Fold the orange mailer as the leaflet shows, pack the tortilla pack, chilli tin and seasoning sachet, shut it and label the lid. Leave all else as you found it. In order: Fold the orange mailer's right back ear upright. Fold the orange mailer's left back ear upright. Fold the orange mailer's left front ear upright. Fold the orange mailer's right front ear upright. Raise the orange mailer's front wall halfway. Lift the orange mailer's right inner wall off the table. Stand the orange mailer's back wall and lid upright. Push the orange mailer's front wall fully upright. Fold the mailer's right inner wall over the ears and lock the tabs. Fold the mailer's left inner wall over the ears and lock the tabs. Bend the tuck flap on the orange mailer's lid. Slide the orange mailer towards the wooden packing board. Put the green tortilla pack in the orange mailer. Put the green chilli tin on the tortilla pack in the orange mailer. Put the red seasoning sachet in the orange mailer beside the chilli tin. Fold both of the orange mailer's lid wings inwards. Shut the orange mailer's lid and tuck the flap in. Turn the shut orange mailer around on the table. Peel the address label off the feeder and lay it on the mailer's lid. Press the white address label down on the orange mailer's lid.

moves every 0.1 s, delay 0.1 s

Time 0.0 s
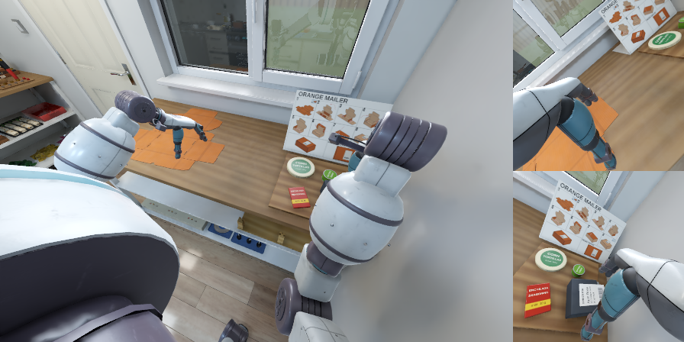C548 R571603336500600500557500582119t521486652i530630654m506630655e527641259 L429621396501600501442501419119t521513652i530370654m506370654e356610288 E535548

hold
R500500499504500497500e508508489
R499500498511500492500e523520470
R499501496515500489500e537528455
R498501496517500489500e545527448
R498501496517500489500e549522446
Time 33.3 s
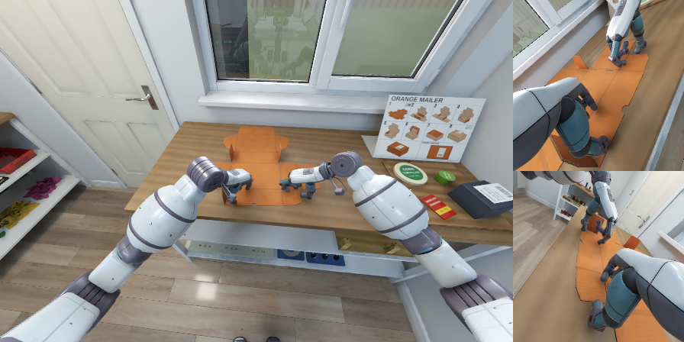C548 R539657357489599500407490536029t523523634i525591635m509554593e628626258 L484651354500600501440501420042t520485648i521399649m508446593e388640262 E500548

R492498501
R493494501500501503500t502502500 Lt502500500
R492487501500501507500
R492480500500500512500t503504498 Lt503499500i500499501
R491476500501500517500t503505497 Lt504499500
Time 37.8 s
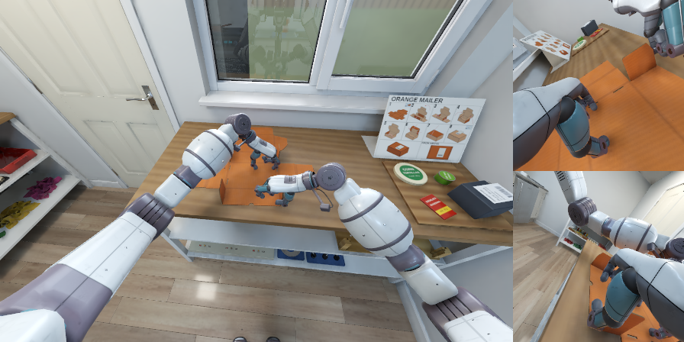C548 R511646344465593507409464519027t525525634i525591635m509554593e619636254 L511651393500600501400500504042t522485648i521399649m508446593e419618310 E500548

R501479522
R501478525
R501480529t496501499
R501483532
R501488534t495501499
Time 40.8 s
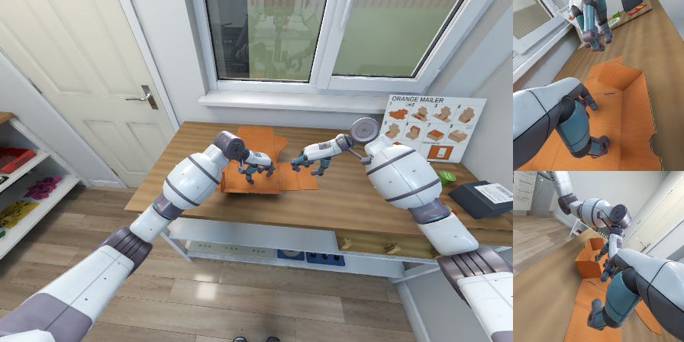C548 R553637371482598502402482508027t524525634i525591635m509554593e629617274 L505651377501600501412501453042t521485648i521399650m508446593e404631290 E500548

R532535534499496495500
R524538531499498496500
R515538522500499497500
R508534513
R502527506
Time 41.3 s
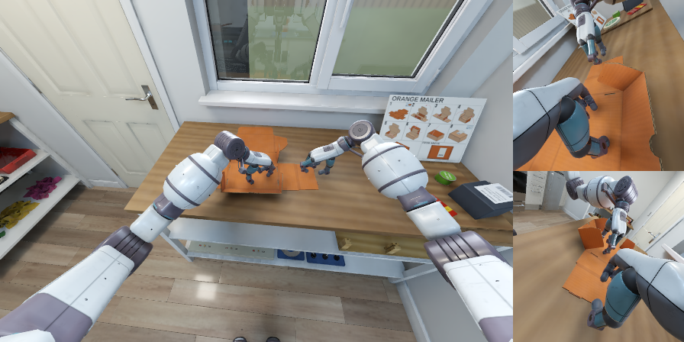C548 R564655383487599500401487504027t524525634i525591635m509554593e624616280 L505651377500600501412501453043t521485648i522399649m508446593e404631290 E500548

R499517503501500499500
R499508501
hold
L500511500
Rt500499501
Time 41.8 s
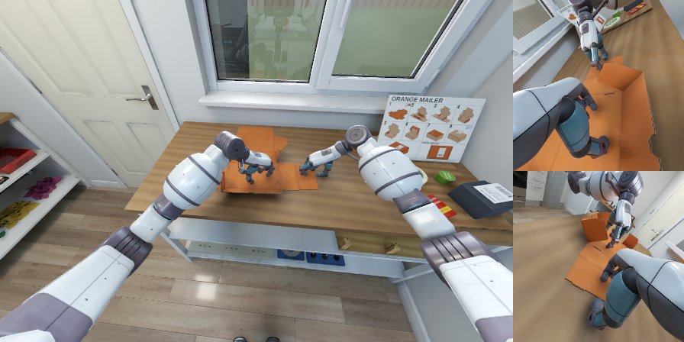C548 R564658383489599501401489504026t524526632i525591635m509554593e624617280 L505651377500600501412501453042t521485648i521399649m508446593e404631290 E500548

R497506501 Lt501500500
R494506501 Lt501499500
R491506501
R490507501t500499502
R490507502
R490507501t500498502 Lt501499500
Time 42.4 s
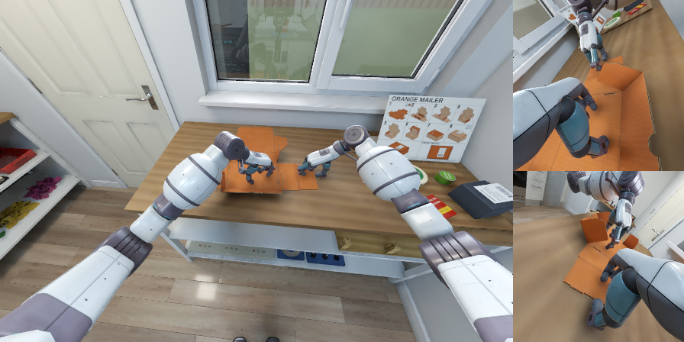C548 R562658384489599501401489504026t524526633i525591635m509554593e623618281 L505651377500600501412501453042t521484648i521398649m508446593e404631290 E500548

R490506501 Lt502498499
R491504501
R492499501499500503500t500502500 Li501501501
R492493501500500507500
R492487501500500512500t500504499
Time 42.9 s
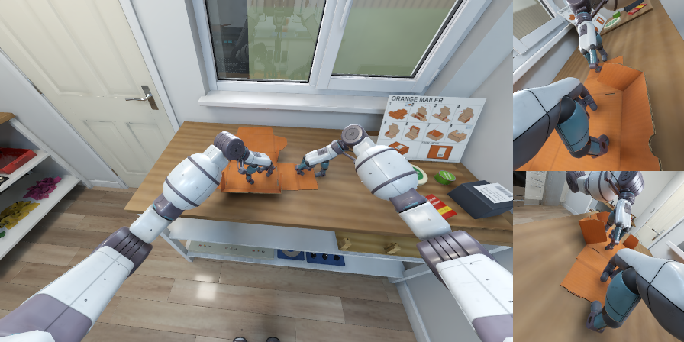C548 R560657383488599501401488504031t524521636i525591635m509554593e622618281 L504651377501600501412501453041t522484647i521400649m508446593e404631290 E500548

R493482501500499517500t500505498 Lt500498499
R492481500500499520500t499503499 Li500497501
R492483500500500521500t499505498i500497499m500500498 Li500495501
R492484500501500521500t500506498i501496499m500499496 Lt500499500i500494502
R491487501501500521500 Li500492502
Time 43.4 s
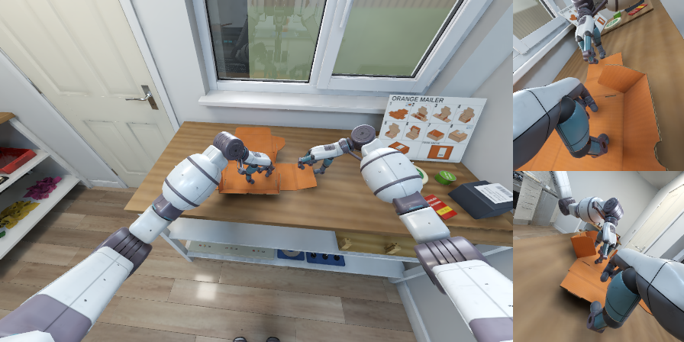C548 R557647383460591502409460504030t524522635i525590634m509554592e619622278 L504651377501600502412502452037t522482646i522404649m508446593e404631289 E500548

R489490501500500521500i500499500m500500496 Lt499499500i500491502
R487494501500499520500 Lt499502501i500490501
R486500501500499516500t500504499i500498500m500501497 Lt500503502i500489501
R485505501500499510500t501504500i501497500m500501498 Lt499503502i500489501
R485510501499500503500t501503501i501496499m500501497 Lt500504501i499489501
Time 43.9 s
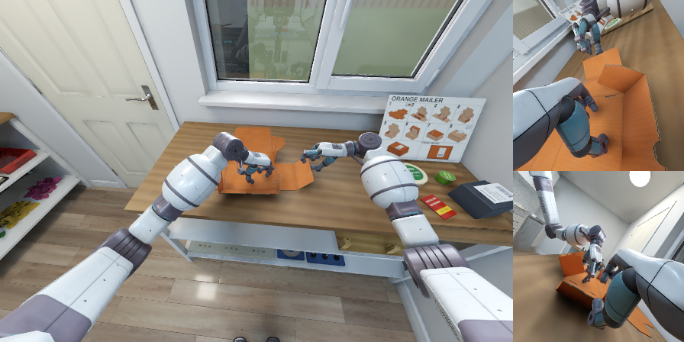C548 R554640384434575503425434502021t524529630i525586634m509554586e613628277 L504651377501600502412502452038t521482647i522401650m508446593e404631290 E500548

R486513502499500497500t501502503i500496499
R488516501499500493500t501500504i500496499m500500497 Lt501505501
R489516501499499491500t500498506i500496500
R491516501498499490500t501497507i501495500m500500498e505495502 Lt501506501i500491501
R493515502498500491500t501496508i501495499 Lt501507501i500491501
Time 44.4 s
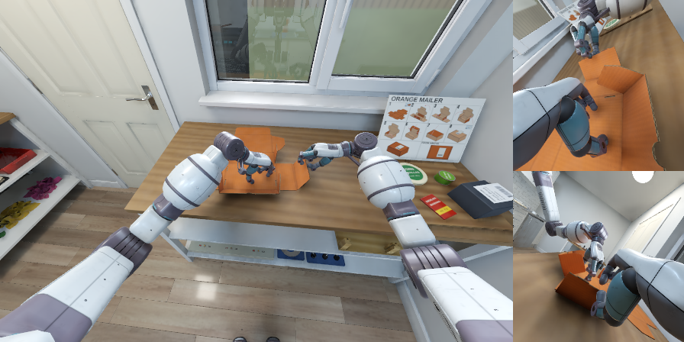C548 R551642384443582503418443502002t524545623i526579633m509555582e615626279 L504651377501600501412501453040t520482648i521399650m508446593e404631290 E500548

R495515501498500493500t501496509i501494499
R495514501499500494500t501495509i501494499m500500499 Lt500505500
R495514501499500493500t501495509i501494499m500500498 Lt501504500
R495514501499500493500t501495509i501495499 Lt502504500
R493507501498499492500t501496510i501495499m500501498 Lt502503500i500492501
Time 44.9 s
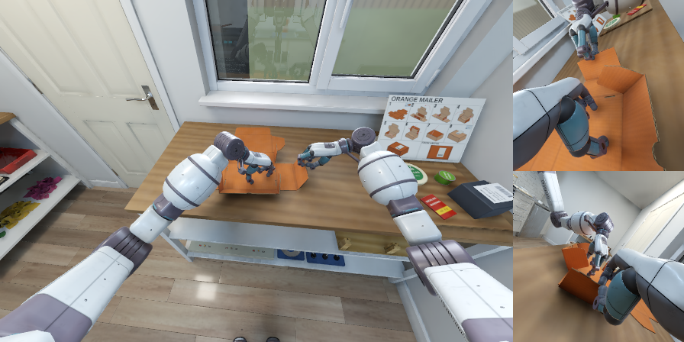C548 R552643384453588503412452503000t524551621i528572632m509555580e618624279 L505651377501600501412502453042t520484648i521398650m508446593e404631290 E500548

R488496501498499491500i501494499 Li500493500
R482486501499500489500t501496509 Lt502502499
R480481501499500488500t501498507i501492497 Lt502501499
R477479502499500489500t501502503i501493498 Lt502500500
R476478502500500489500t500505500i500495499 Lt502498499
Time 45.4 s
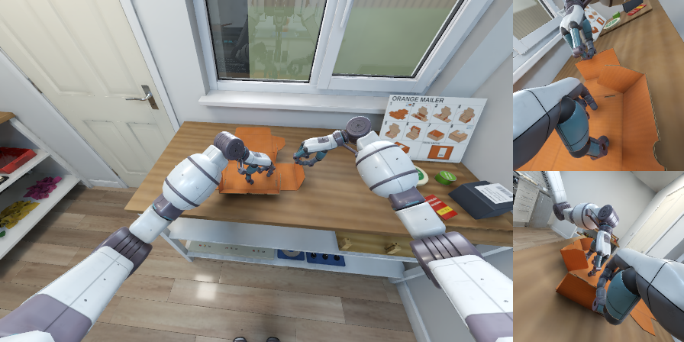C548 R545636384470595501405470504000t525549630i529566632m509556579e619618284 L505651376501600501412502453043t521485647i522398649m508446593e404631289 E500548

R474481502500500489500t500506499i500495499 Lt502497499i499494501
R478487502499500491500t499498503i499502503m500498514 Lt501496499
R488495502t500501503i500500503 Lt499500502
Rt500499501i500501501 Lt499502502i499495501
Rt501505498i501495498m500501500 Lt499503502
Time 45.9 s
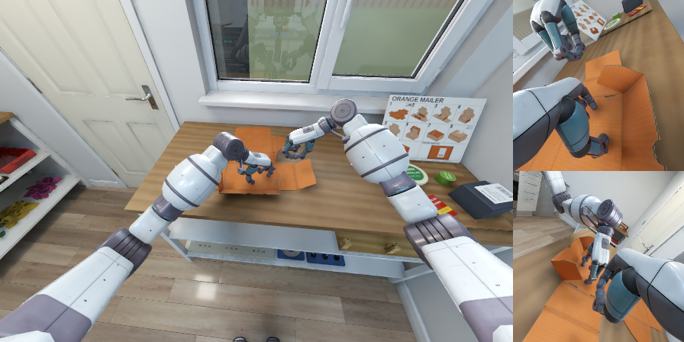C548 R537630384482598500402482504000t524549633i528567636m509554592e617614291 L505651376502600501412502453040t523482647i522398649m508446593e404631289 E500548

R501501502500500500500t501509495i501491495m500499496 L501501501500500500500
Rt502510495i502490495m500500496 Lt499504501i499495501
R499501501i502491495m500500496 Lt499504502
Ri502492495m500500496 Lt499503501i500504500
Rt501509495m500500496 Lt498502500i501505499
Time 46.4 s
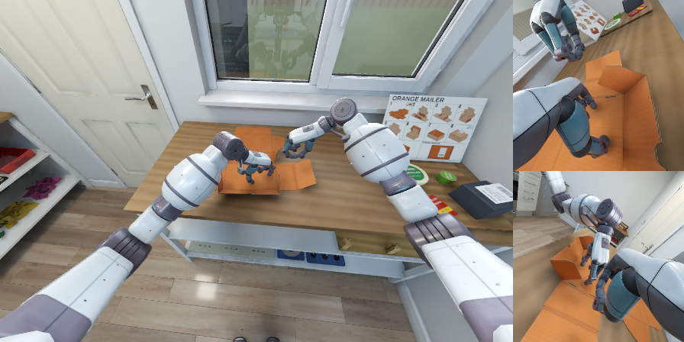C548 R537629384482598501402482504000t525550633i529565635m509554587e616614290 L505650376502600501412502453045t522485649i521393650m508446593e404631289 E500548

R499501499t500505497i500495497m500500496 L500505499t497502500
R493499499500500498500t500501499i499500499m500500496 L499510499499501501500
R486497499500500496500t500499500i499501500m500500496 L499514499498501501500i500501500
R477495500499500493500m500501499 Lt498501500
R470496502499500490500m500501502 L498514499499500500500
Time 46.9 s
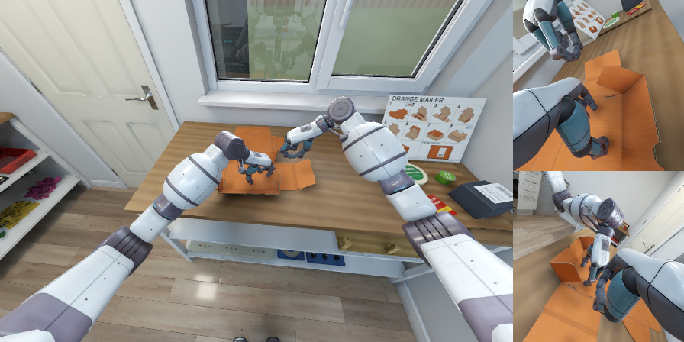C548 R532628384487599500401487504000t524549633i528566635m509554581e614613294 L505651377500600500412500453043t519485648i521398649m508446593e404631290 E500548

R466495503499500489500m500501503 Lt499500500
R471496503500500491500t500501499m500500503 Lt501500500
R483498502500500495500t501505497i501495497 Lt502500500
R495500502500500498500t501509495i502492495m500500499 Li500502501
Rt501506497i501494497m500500496 Lt503500499
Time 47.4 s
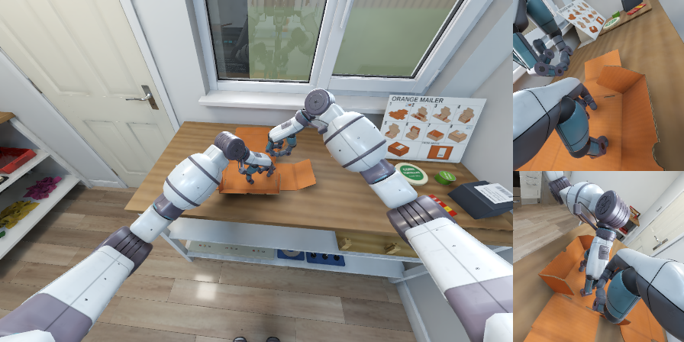C548 R522626384500600500400500504000t524550631i529565634m509555584e608610302 L505651376501600501412501453042t519484648i521397649m508446593e404631290 E500548

Rt500501500i500499500
Rt500498501i499501501m500501497 Lt503499499i500503501
Ri500501500m500500501 L499513500t504498500
R499501503m500500503 Li501503502
Rm500499504 Lt504497500
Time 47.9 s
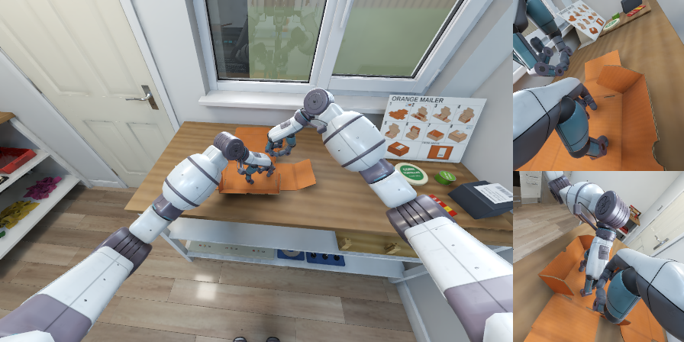C548 R522626384500600500400500504000t524549632i529567635m509555582e608610302 L505651376502600501411502454042t521484647i521398650m508446593e404631290 E500548

Rt501505498i501496498 Lt503497499i500504501
Rt501509496i501492496m500500499 Li500503501
Rm500501497
Rt501503498i501497498m500500497
R510502501500500503500t500498499i500502499m500499500
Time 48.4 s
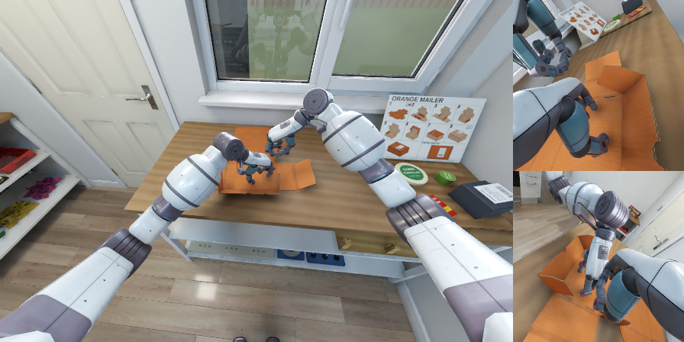C548 R521626384500600500400500504000t524551631i529565634m509555581e607610302 L505651376503600502412503453038t523481646i521399650m508446593e404632289 E500548

R524503500500499506500t500487501i499514501m500499506
R535504500500499508500t500475502i498524502m500500508 Lt500500501i501503500
R537504500500499508500t500476502i496524501m500500508 Lt499500500
R532505500500500507500t500486501i497514500m500500507
R528506500499500506500t500495500m500500504
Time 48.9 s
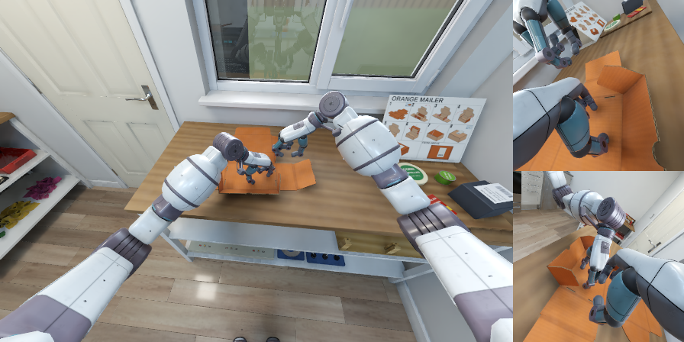C548 R534626384489599501401489503025t524526633i526590635m509554590e616612294 L505651376502600501412503453038t523481646i521399649m508446593e403632289 E500548

R523507500499499505500 Lt499500500
R521507501500499504500i499500500 Lt498500500
R518508501500500504500i499499500
R517508501500500504500t500501500 Lt497499500i501503501
R517508502500500504500
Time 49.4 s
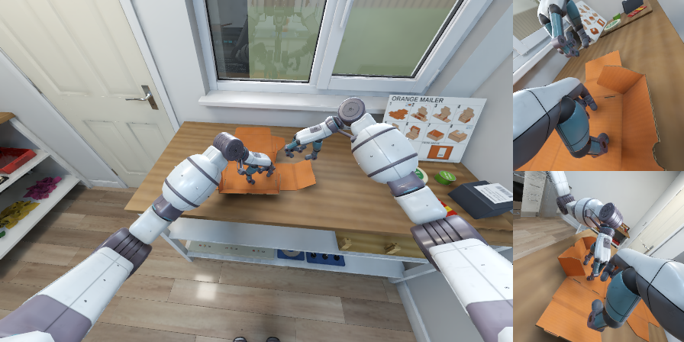C548 R545629383480598500402480502029t524524633i525592635m509554593e620614288 L505651376502600501412503453039t523481646i521399649m508446593e404632289 E500548

R517509502500500504500i500499500
R517509501499500504500 Lt498500500
R517507501499500504500
R516508501500500503500
R516509501500500503500 Lt498500500
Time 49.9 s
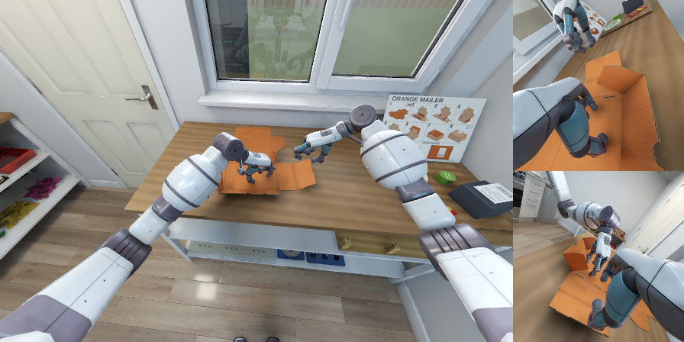C548 R554633383473596500404473502027t524525633i525591635m509554593e623615283 L505651376503600501412503453038t521480646i521399649m508446593e404632289 E500548

R515512501500500504500
R513518502500500505500
R508527502500500505500
R503533502500500505500
R495529501499500506500
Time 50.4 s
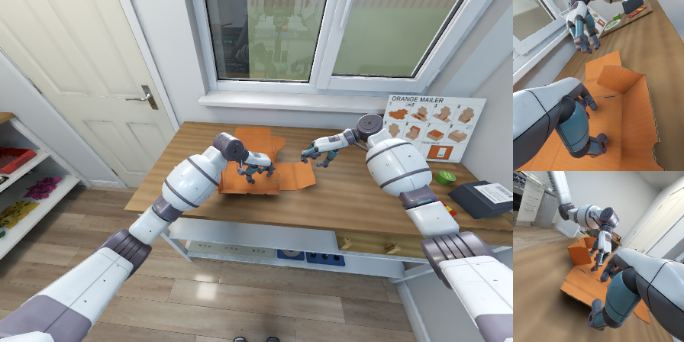C548 R559641383466594501406466502027t524525633i525591635m509554593e622619280 L505651376503600502412503453038t520480646i521399649m508446593e404632289 E500548

R486517501500500507500t500501500i500499500
R482503502500500509500 Lt498501500
R484496502500500512500
R488493502500500514500i500497500 Li501503502
R492492501500500516500t501504499i501496499m500500499
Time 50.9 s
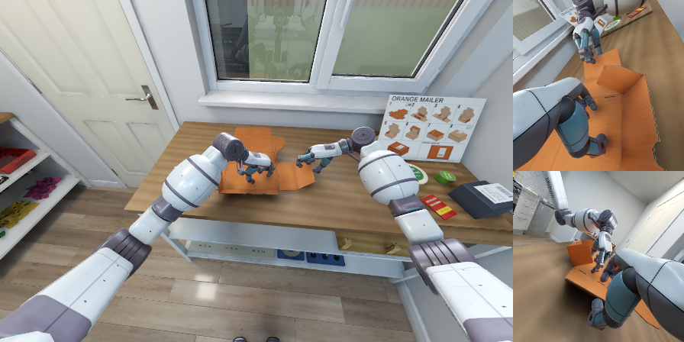C548 R552645383451587501413451502026t524526633i525590635m509554593e616625278 L505651376503600502412503453038t519481646i521399649m508446593e404632289 E500548

R494493501500500516500t501508499i501493498m500500496 Lt500500501i501502502
R495496501500500514500t501512497i501491496 Lt502502502i501502501
R494499502500500509500i501492497m500500496 Lt503502502
R493503502500500504500t501508498i501494498m500500496e496503499 Lt503504502
R492507502500500499500t500503499i500498500m500500496 Lt503505502
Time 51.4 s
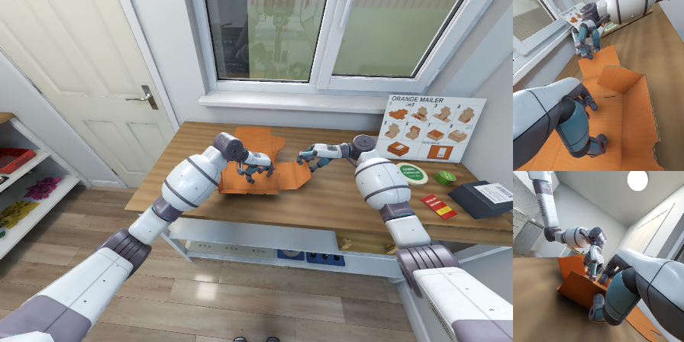C548 R548641383433574501426433502009t525537631i527578631m509554587e611629277 L505651377503600502412503453038t519481647i522400650m508446593e404632289 E500548

R492510501500500494500t500503499i500499500m500500496 Lt502506502i501501500
R494510501500500491500t500499500i500501501m500500496 Lt502507502
R496508502499500490500t501500500m500500496 Lt503508502
R498508502499500490500t500499501i499502501m500501497
R498507501499500491500t500508499i501493499 Lt503509501
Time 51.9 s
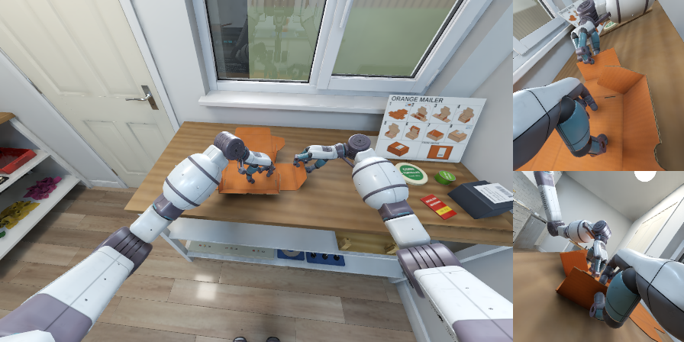C548 R546645383443582501418443502008t525538630i527578632m509555579e613627278 L505651377501600501412501453038t519481648i522400650m508446593e404631290 E500548

R499507501500500492500m500500501
R499506501499500493500t500509498i501492498 Lt503510500i500500501
R499507501499500493500t501510497i501494499
R498507501499500494500t501511497i501495500 Lt504508500
R498507501499500496500t501512496i501495499 Lt505505499i500499500
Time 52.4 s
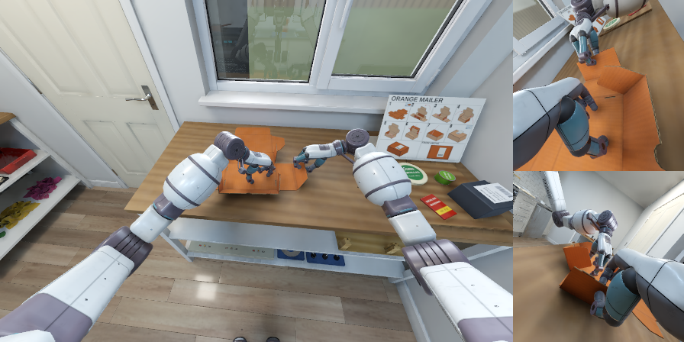C548 R547646383454589501411454502000t525542631i528568631m509556578e616625279 L505651377501600501412502453042t520485648i522400650m508446593e404631290 E500548

R497506501499500498500t501513496i501495499
Rt501514495i501494499m500499501 Lt504502499
Rt501515494i500494499 Lt504500500
Rm500499500 Lt503499500
R495503502499500499500i501494497 Lt503497500
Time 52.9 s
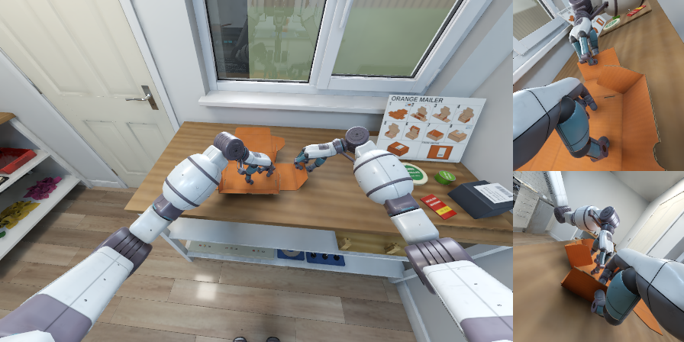C548 R548646383457590501410457502000t525545632i528565632m509556579e616624280 L505651377502600501412502453044t522486646i521398649m508446593e404631290 E500548

R494498502499500497500 Lt503496499
R492491502500500496500 Lt503495499i501501502
R491485503500500495500
R488480503500500494500 Lt500498500i500501502
R484479503499500492500 Lt498503502
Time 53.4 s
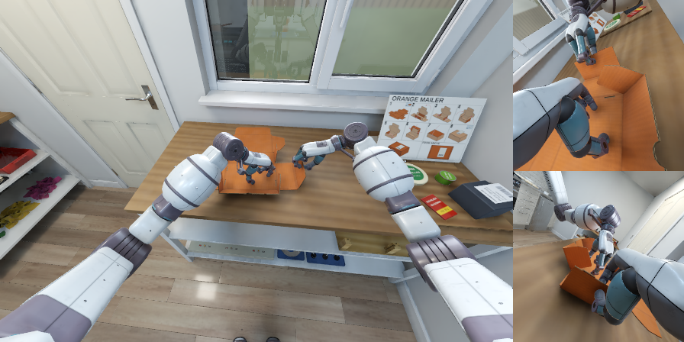C548 R546641383463593501407463502000t525545633i528565632m509556579e617621282 L505651377503600502412503453039t524481645i522399650m508446593e403632289 E500548

R479479503499500491500 Lt497504503
R476481503499499490500 Li501501501
R473483503500499490500 Lt497505502
R470485503500500490500i502491494 Lt497506502
R468488503499500490500 Lt496506501
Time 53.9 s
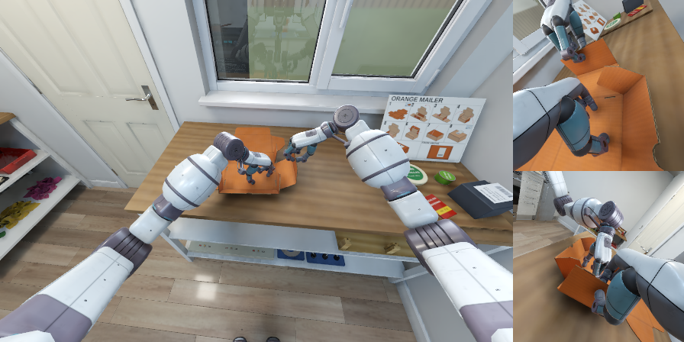C548 R536631384480598501402480502000t525545633i528567633m509556579e615615291 L505651377502600501412502453038t524481648i521399650m508446593e404631290 E500548

R466491503499500490500 Lt494508501i501500500
R465494503499499490500 Lt493508501
R465497503499499490500
R474500504499500493500 Lt495507500
R487502503t502514494i502487492 Lt495506500i501500501
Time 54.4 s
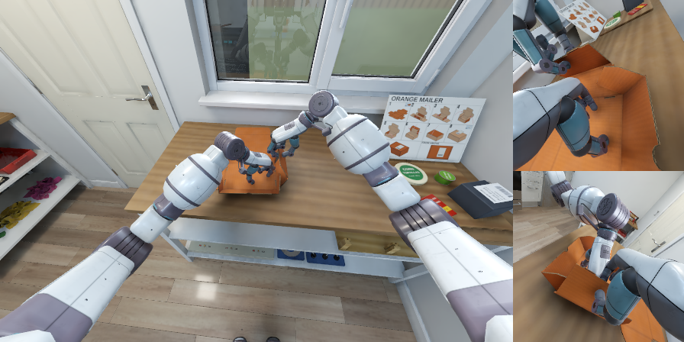C548 R521626384499600500400499502000t525545632i529569634m509556579e606610303 L505651377501600501412501452041t521483648i521399650m508446593e404631290 E500548

R497504503 Lt496506500
Lt498505500
Lt499504500
Rt499513495i494489492 Lt500502500
R498503501499498502500t500506498i495492494 Lt500501499
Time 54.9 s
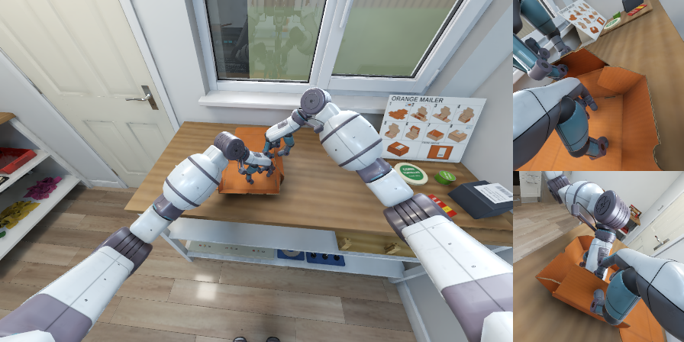C548 R519625384501600500400501504000t527545632i536568634m509556579e606610303 L505651377501600501412502453043t519486648i522399650m508446593e404631290 E500548

R496500502499498505500t500499500i501500500 Lt500500499
R497495503500499507500e502501498 Lt501499499
R499491502500499507500t501499500i502501500
R505485503500500508500i501501500 Lt501497500
R510481504500500509500t500498500i501503500m500500502
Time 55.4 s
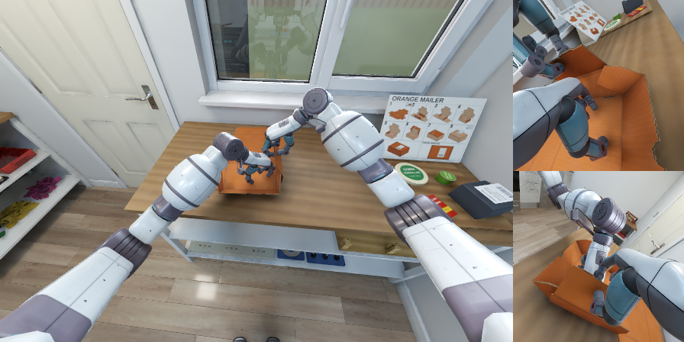C548 R518622384493600500400493502000t527542633i536569635m509555579e607610302 L505651376502600501412503453043t520485646i522398650m508446593e404632289 E500548

R510486514501501509500t498494500i496509500m500499507 Lt501498500
R505496526502503508500t497488502i493512500m500500507 Lt502499500
R498509539502505507500t497487502i492512500m500500508
R494516547503506506500t499489502i495511501m500500507
R492520551504506506500t500492499i496510500m500499506
